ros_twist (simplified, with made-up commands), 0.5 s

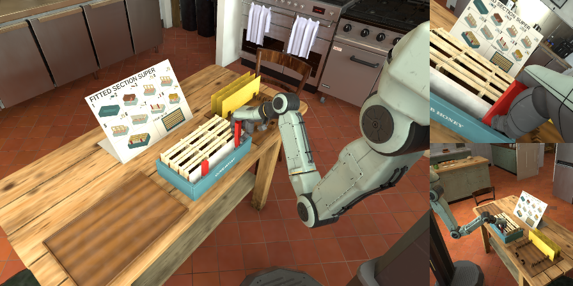R 570 74 131, 8 10 -99, 86 50 12, 3, tips 20 40 148, 22 71 150, 8 54 76, -13 51 68. Base. Camera -170 447 871, 68 -25 -69, -32 -95 2

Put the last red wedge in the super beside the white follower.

twist: {linear: {x: 0.000, y: 0.000, z: 0.000}, angular: {x: 0.00, y: 0.00, z: 0.00}}
gripper: {position: 0.006}
thumb: {thumb_x: -0.003, thumb_y: -0.020, thumb_z: 0.004}
index: {index_x: -0.003, index_y: 0.021, index_z: 0.005}
middle: {middle_x: 0.000, middle_y: 0.000, middle_z: 0.000}
ring: {ring_x: 0.000, ring_y: 0.000, ring_z: 0.000}
cmd_vel: {linear: {x: 0.000, y: 0.000}, angular: {z: 0.000}}
